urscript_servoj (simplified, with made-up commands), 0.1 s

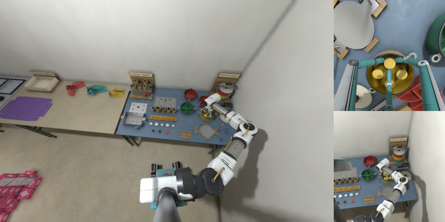R joints 87 57 -106 82 89 -72 20, 605 -468 45, -2 -3 -100, 99 10 -2, 37, tips 0 -24 198, 21 13 198, -23 12 198. Torso joints 393. Base. Head -4 59. Camera 60 -16 1102, 51 -3 -86, -7 -100 -1
servoj([1.5193, 0.9910, -1.8500, 1.4229, 1.5601, -1.2586, 0.3412])
rq_move(202)
set_thumb([0.000, -0.024, 0.198])
set_index([0.021, 0.013, 0.198])
set_middle([-0.023, 0.012, 0.198])
set_torso([0.393])
set_base([0.000, 0.000, 0.0000])
set_head([-0.0701, 1.0290])

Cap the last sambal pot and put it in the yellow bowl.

servoj([1.5325, 0.9980, -1.8442, 1.4311, 1.5618, -1.2761, 0.3408])
rq_move(200)
set_thumb([0.000, -0.023, 0.197])
set_index([0.024, 0.014, 0.199])
set_base([0.000, 0.000, 0.0002])
